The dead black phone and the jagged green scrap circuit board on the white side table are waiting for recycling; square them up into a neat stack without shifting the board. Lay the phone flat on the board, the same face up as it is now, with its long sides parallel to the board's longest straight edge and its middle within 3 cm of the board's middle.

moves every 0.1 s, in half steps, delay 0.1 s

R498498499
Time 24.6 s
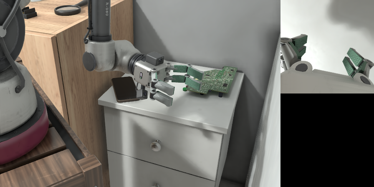C530 R528591409572507431569507572112

R497498505503500502500
R492502516508502502500
R483506536516506508500
R474510554525508513500
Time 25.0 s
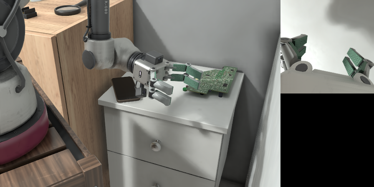C530 R527592411571511430569506572112

R467512566532508517500
R466514571535510519500
R468514572536510517500
R469512570536510517500
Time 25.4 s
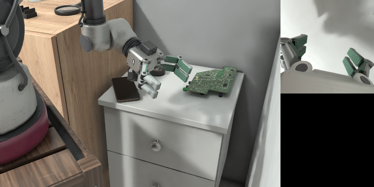C530 R521595425564534431574499567112

R469512566535510519500
R469512566537510520500
R469512566537510520500
R469510566536510517500
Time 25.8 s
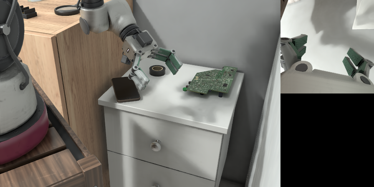C530 R514598440553559439579492561112

R470512564536510517500
R470512564535510519500
R470512564537510520500
R469512566537510520500
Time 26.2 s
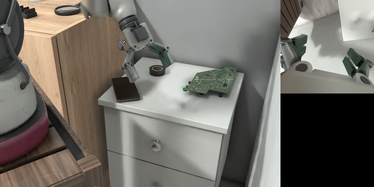C530 R508602453540578452585489552112

R469512566536510517500
R469514566536510517500
R468514565535510519500
R468514567537510520500
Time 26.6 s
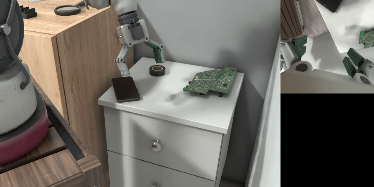C530 R501605467526592472590488543112

R467516569537510520500
R467518569537510520500
R466522568535510519500
R466524571536510517500
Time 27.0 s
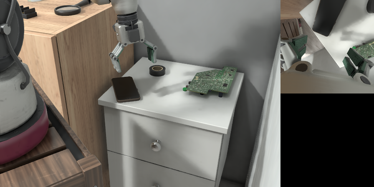C530 R495609482512599495594491533112

R464532570536510517500
R463536571537510520500
R468544565535508519500
R474550554532508517500
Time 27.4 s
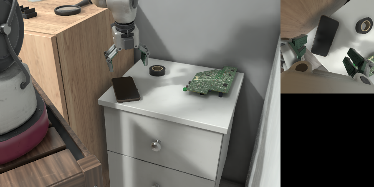C530 R487616498500598519597495524112

R481548535522506514500
R490538517514504508500
R496522502
R499508497
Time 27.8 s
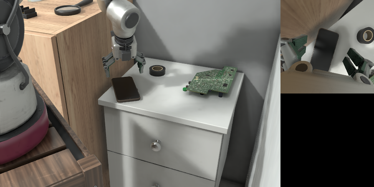C530 R484626504494594533598499520112

hold
hold
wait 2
R498496496
R499494495
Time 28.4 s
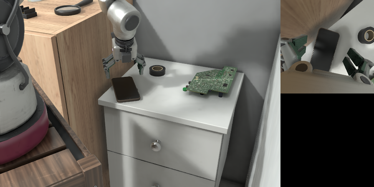C530 R484626504494594533598500520112

R498494496
hold
hold
R499500497
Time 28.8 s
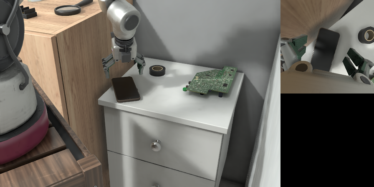C530 R484626504494594533598500520112

R499512497
R500528496
R500542496502500501500
R499544497
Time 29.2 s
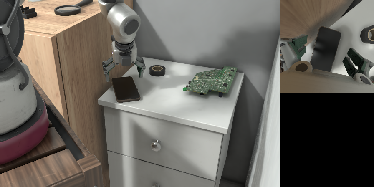C530 R484629504494594533598500520112

R499534497
R499520497
R501508498
hold
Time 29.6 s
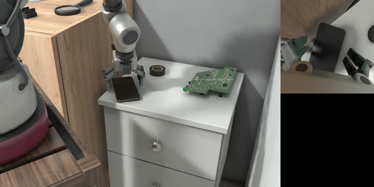C530 R484637503493594533598500520112

hold
R498496499500500500467
hold
hold
hold
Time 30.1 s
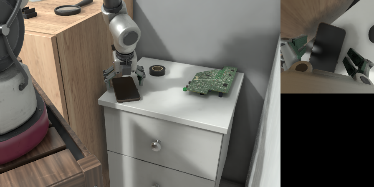C530 R484637503493594533598500520112

hold
hold
hold
hold
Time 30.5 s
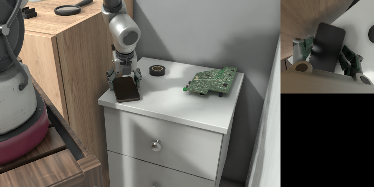C530 R484637503493594533598500520086

hold
R499496497500500500490
hold
hold
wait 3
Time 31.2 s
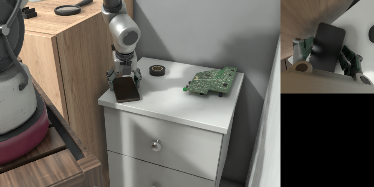C530 R484637503493594533598500520086

hold
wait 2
R500496500
hold
hold
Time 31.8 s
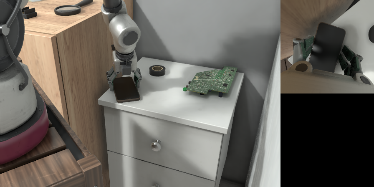C530 R484637503493594533598500520086

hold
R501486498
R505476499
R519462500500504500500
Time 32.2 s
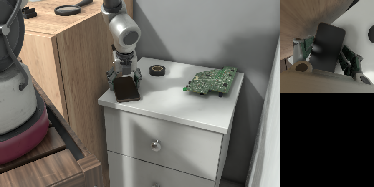C530 R484637503493594533598500520086

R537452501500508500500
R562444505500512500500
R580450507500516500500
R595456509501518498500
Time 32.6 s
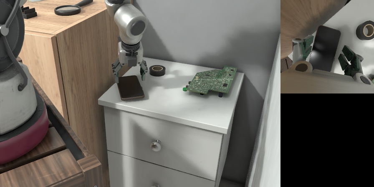C530 R489630504494594533599500516087

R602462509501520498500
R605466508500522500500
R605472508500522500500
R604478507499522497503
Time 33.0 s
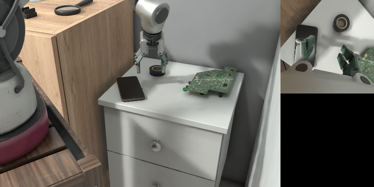C530 R512621507499594534600501501076

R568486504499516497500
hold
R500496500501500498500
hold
